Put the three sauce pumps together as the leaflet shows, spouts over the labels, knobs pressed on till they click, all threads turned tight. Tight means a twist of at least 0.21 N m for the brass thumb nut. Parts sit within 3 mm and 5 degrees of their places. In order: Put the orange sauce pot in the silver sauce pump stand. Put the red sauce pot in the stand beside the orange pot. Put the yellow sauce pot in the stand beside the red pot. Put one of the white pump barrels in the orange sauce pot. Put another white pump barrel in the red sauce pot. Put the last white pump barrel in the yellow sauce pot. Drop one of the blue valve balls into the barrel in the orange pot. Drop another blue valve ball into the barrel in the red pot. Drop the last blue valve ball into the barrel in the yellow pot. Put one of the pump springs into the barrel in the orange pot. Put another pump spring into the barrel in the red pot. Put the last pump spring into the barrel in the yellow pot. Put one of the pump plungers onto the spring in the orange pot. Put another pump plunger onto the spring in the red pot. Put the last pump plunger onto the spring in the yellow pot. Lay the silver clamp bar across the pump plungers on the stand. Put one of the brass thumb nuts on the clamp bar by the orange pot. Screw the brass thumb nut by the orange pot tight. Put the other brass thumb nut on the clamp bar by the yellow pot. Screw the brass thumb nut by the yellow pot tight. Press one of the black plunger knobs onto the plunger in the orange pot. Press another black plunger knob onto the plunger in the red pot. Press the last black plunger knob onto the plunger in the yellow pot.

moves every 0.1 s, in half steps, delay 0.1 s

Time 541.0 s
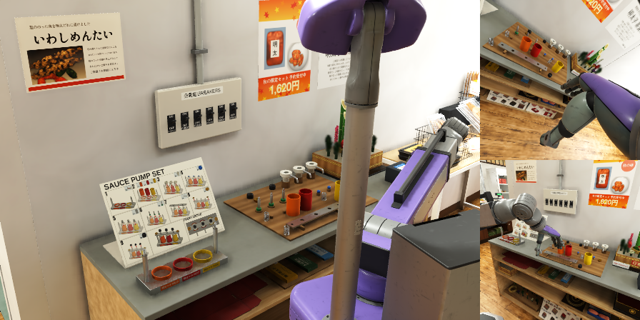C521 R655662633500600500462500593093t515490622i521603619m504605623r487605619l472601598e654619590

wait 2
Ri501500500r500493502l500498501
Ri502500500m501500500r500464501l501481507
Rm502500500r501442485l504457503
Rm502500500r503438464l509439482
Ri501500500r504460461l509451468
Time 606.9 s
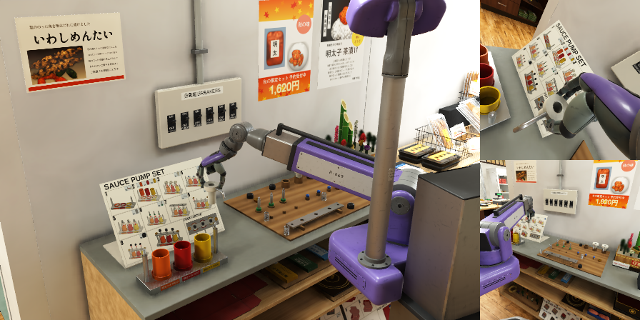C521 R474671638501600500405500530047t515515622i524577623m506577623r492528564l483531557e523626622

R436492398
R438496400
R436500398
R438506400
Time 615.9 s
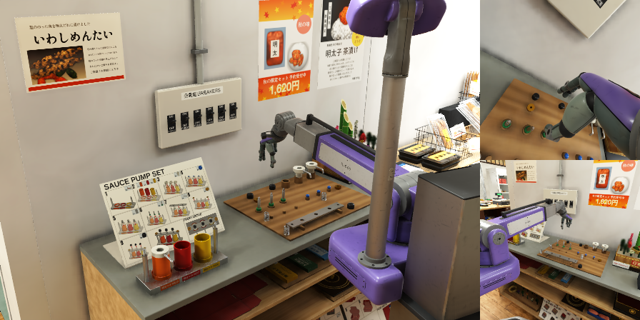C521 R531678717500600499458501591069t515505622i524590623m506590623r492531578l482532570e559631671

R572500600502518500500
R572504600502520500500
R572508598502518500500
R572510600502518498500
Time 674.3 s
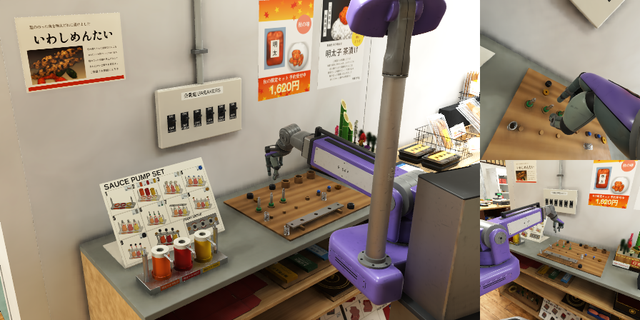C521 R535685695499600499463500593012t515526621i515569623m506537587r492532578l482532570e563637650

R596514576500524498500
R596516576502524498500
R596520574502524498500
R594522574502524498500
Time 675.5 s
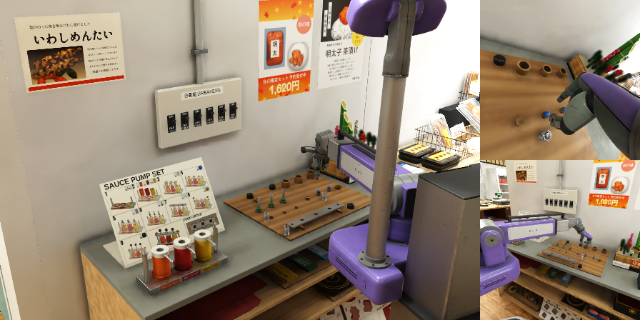C521 R587704737499600500508500600012t515526621i515569623m506537587r492532578l482532570e594651683

R510542507
R502520500500502500500
hold
hold
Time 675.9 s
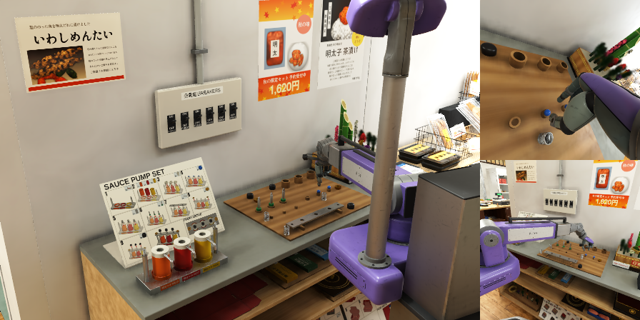C521 R589711738500600500510500600012t515526621i515569623m506537587r492532578l482532570e596659686

R500512500
R500528498
R500540498
R500542498
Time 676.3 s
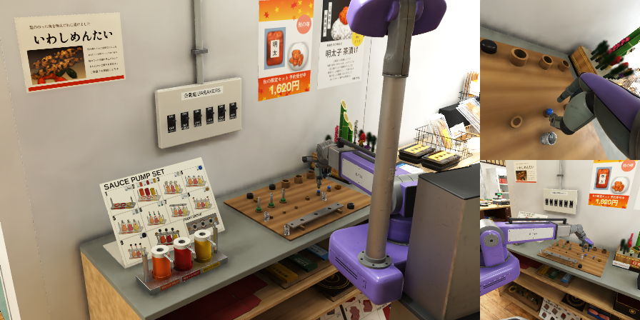C521 R589715738500600500510500599012t515526621i515569623m506537587r492532578l482532570e596661686

R500536498
R502530498
R502516498
hold
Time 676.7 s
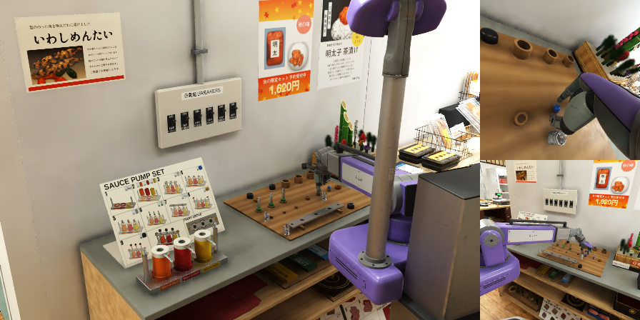C521 R588722738500600500510500599012t515526621i515569623m506537587r492532578l482532570e595667686

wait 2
Rt500502500i500495499
Rt500504500i501493499
Ri500495499
Rt500504500i500500501
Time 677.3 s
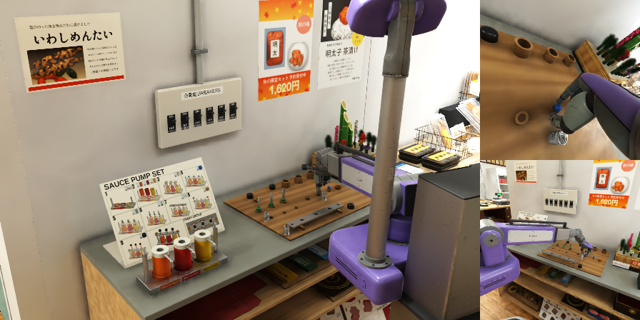C521 R588722738500600500510500599007t515528621i516564622m506537587r492532578l482532570e595668686

Rt500503500
Rt500503500i500501500
Rt500503501i500498500
Rt500504501
Rt500504500i500499500
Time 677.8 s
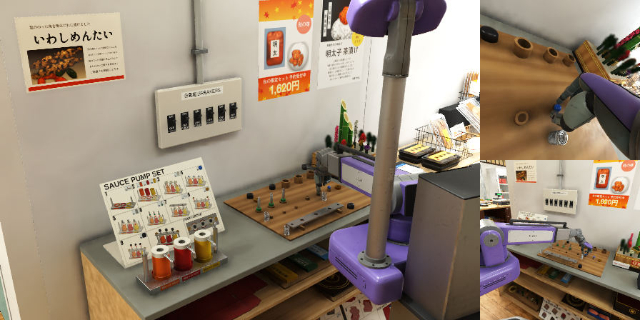C521 R588722738500600500510500599003t515532622i516564622m506537587r492532578l482532570e595668686

Rt500505500i500498500
Rt500505499i501495499
Rt500501499i500499500
Rt501507497i501493499m500499498r500499498l500500499
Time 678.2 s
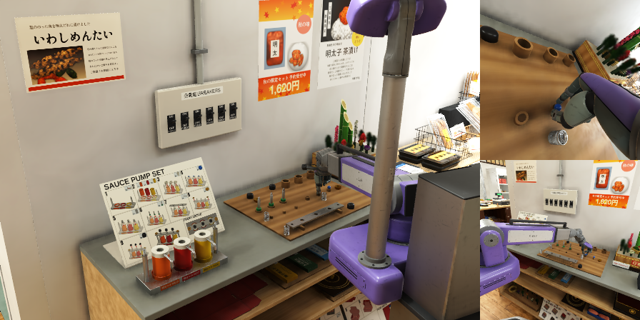C521 R588722738500600500510500599000t515535623i516563622m506537587r492532578l482532570e595668686

Rt501512495i501488497m500498496r500499496l501499497
Rt501515494i502484496m500498496l502499496
Rm500498496r500499496l502500496
Rt502515494m501498496r500499496l502500496
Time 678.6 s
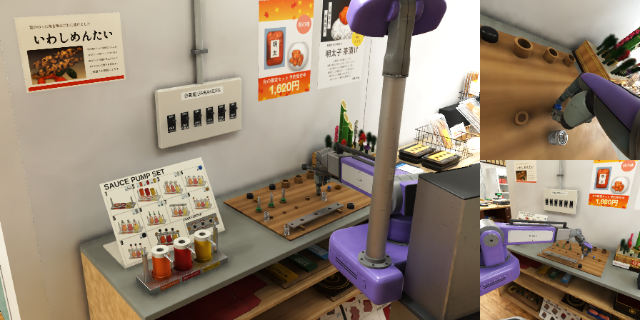C521 R588722738500600500510500599000t515536622i516562622m506535584r492531576l482531567e595668686

Rt502516494m501499496r500499496l501499496
Rm500499496r500499496l501499496
Rm500499496r500499496l500499496
Rm500499496r500499496
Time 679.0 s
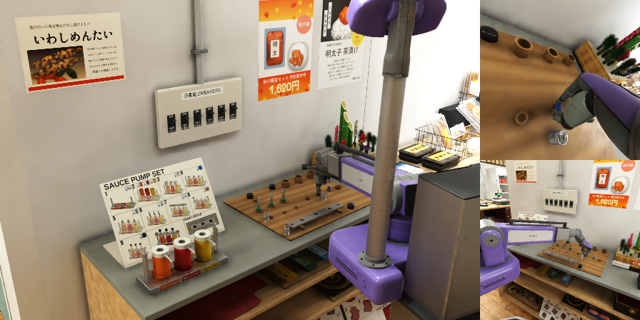C521 R588722738500600500510500599000t515536622i516560622m507533579r492530572l484530562e595668686

Rm500499496r500499496l500500498
R500490498m500499496r500499496l501501498
R500480498
R496472496500498500500t503516494m500500497r500500496l500501499
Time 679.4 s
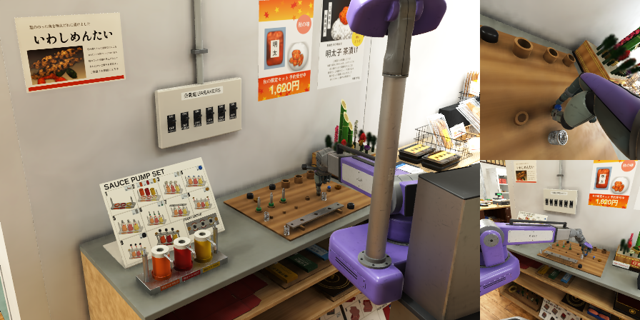C521 R588722738500600500510500599000t515536622i516560622m507532574r492529568l483530559e595668686

R490470491500496500500
R481468483500494500500
R471466474500492500500m500500498r500500497
R464464468500488500500
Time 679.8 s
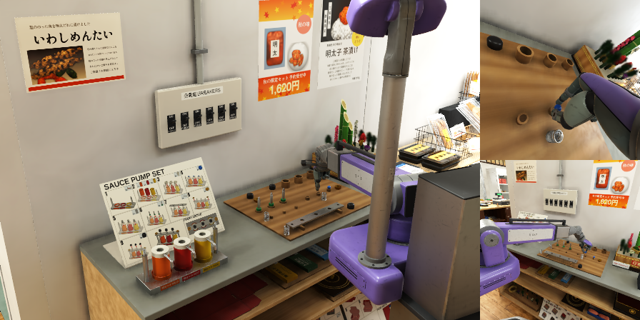C521 R587717737500600500508500600000t515535622i516560622m507532572r492528565l483531557e594663684

R460462466500488500500
R456462463500486502500
R454462461500486502500
R452462459500486500500
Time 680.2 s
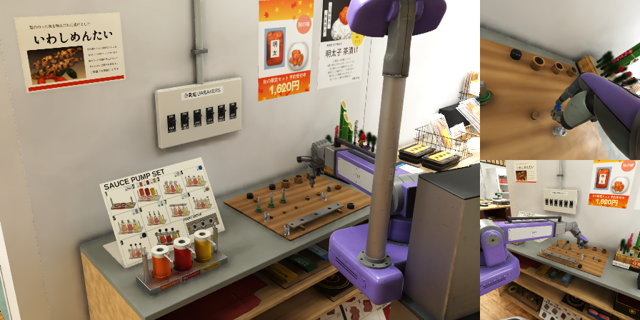C521 R578710730500600500500500600000t515535622i516560622m507532570r492528564l483531557e590657678

R450462457500486500500
R448464457500484500500
R445462455500484502500
R445464453498484502500
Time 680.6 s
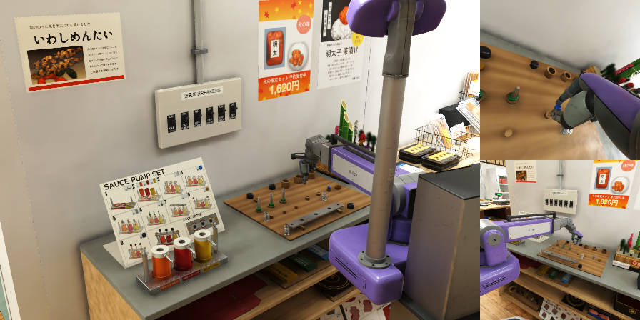C521 R570703723501600500491500600000t515535622i516560622m507532570r492528564l483531557e584651671

R443464453498484502500
R441468452500482500500
R441470452500482500500
R439472450500482500500
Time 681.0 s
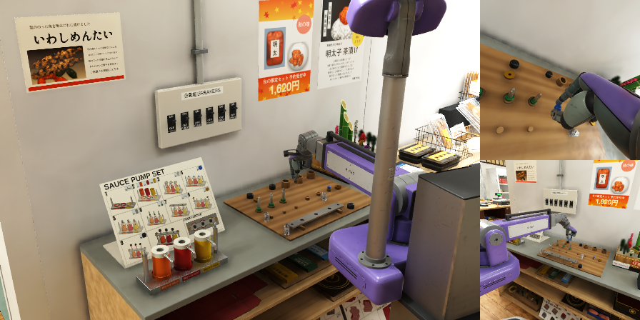C521 R557696713500600500479500598000t515535622i516560622m507532570r492528564l483531557e578646664

R439476450498482502500
R437480450498482502500
R437484450498484502500
R435488450500484500500
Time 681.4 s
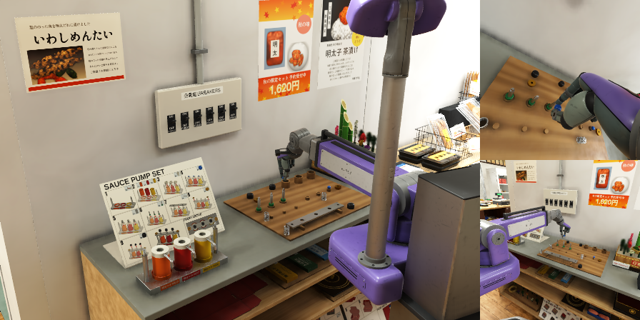C521 R544691703501600500467500594000t515535622i516560622m507532570r492528564l483531557e570642656

R435488448500482500500
R437490446500482502500
R439492444498482502500
R441492444498482502500
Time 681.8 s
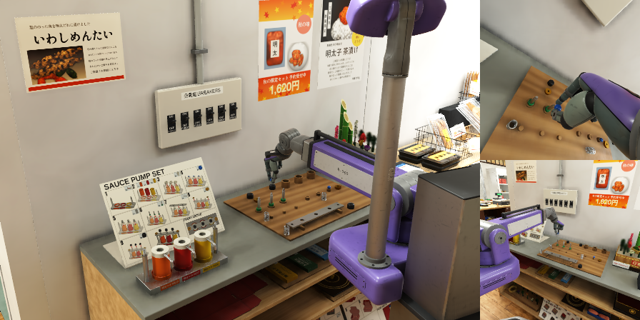C521 R531689693501600500456500590000t515535622i516560622m507532570r492528564l483531557e562641649

R441492444500482502500
R443490443500482502500
R445488441500482500500
R446488439498480500500
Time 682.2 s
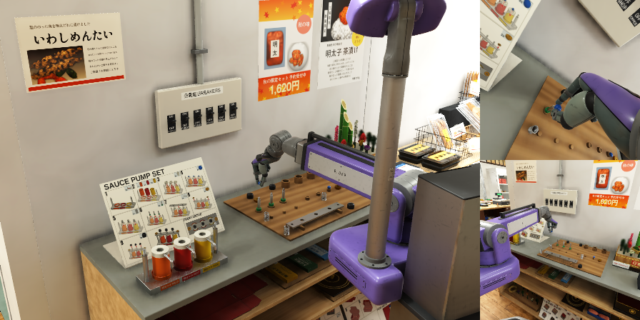C521 R519688682500600500446500584000t515535622i516560622m507532570r492528564l483531557e555640642

R448488439498480500500
R448486439498482502500
R450484439500482502500
R450484437500482502500
